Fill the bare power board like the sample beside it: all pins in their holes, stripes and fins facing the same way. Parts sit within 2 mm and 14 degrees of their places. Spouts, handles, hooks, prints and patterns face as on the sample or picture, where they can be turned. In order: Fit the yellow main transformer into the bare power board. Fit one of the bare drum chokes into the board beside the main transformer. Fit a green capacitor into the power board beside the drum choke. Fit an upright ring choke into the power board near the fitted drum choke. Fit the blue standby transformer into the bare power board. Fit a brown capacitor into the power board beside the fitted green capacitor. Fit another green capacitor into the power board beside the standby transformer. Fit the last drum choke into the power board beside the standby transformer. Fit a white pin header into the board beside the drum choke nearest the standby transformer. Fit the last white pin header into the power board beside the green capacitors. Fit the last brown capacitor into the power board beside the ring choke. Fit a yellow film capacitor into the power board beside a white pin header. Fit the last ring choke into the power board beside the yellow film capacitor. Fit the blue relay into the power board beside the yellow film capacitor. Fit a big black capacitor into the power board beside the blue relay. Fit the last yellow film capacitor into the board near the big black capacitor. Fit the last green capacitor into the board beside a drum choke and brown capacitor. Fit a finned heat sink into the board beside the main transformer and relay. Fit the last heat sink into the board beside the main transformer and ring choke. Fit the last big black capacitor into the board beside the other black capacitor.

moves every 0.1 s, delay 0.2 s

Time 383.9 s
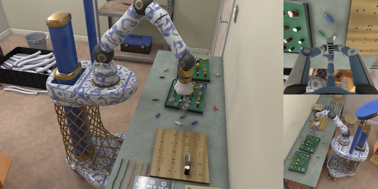C537 R554700502501600500435501424014t500483646i514508646m489506646e504590544

R515499564
R515499564m506496497
R515499563501500499500
R515499563
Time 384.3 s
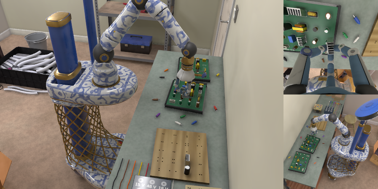C537 R560700526502600500435501424014t500483646i514507646m489506646e501588556

R515499564
R516499564
R516498563
R515498563500500499500
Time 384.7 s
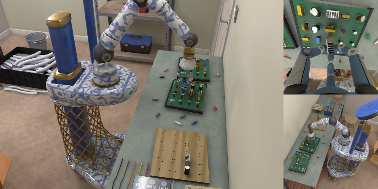C537 R567700556502600501435502424014t500483646i514507646m489506646e501589568

R515498563i491489494m505497498
R515499564
R516499564
R515500564
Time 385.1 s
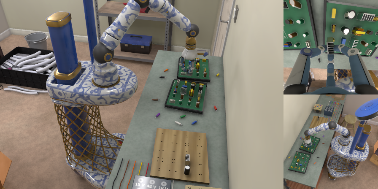C537 R573699583503600500435502424015t500483646i514507646m488506646e501594580

R515501563501500499500
R515502562
R514504559
R512508552
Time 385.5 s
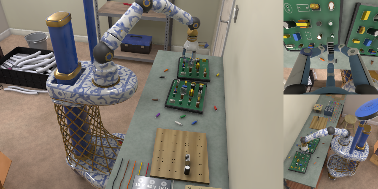C537 R580699610503600501435502424015t500483646i514507646m488506646e504603591

R509516537
R506523522501500499500
R503524510
R501520503t501511494m504496497
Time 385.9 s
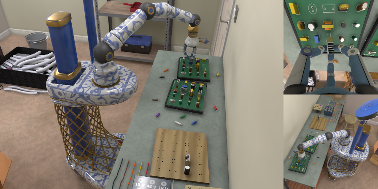C537 R584704629503600501435502424015t500483646i514507646m488506646e509617599

R501513500
R500508499
R500504499
hold
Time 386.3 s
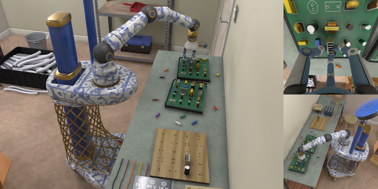C537 R585712631503600501435503424015t500483646i514507646m488506646e511622601

hold
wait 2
R500501500499501499500
R499502499498502499500
R498503499498503500500
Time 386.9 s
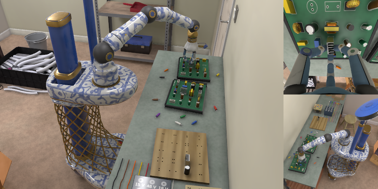C537 R585712631504600501435503424015t500483646i514507646m488506646e511622601

R499504500t501511495i490489493m503497498
R500504500
R500504500
R500504500
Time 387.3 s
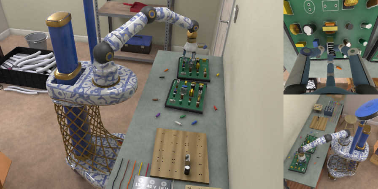C537 R584714630504600499433502426015t500483646i514507646m488506646e511623602

R500504500
R500504500
R500505500
R500499500
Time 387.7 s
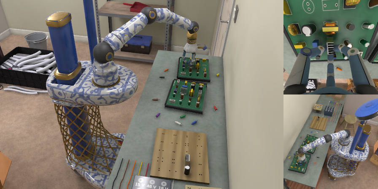C537 R584715630504600499433502426015t500483646i514507646m488506646e511624602

hold
hold
hold
hold
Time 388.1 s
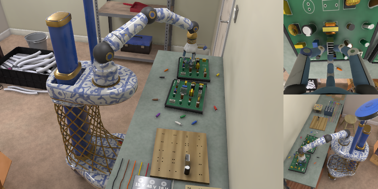C537 R584715631504600499433502426015t500483646i513507646m488506646e511624602

hold
R500500499
R500501499
R500502500
R500504500
R500505500
R500500500
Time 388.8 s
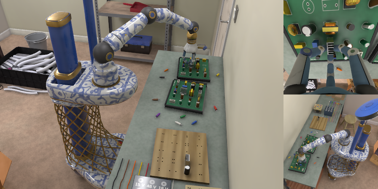C537 R584715630504600499433502426015t500483646i513507646m488506645e511624602

hold
hold
hold
hold
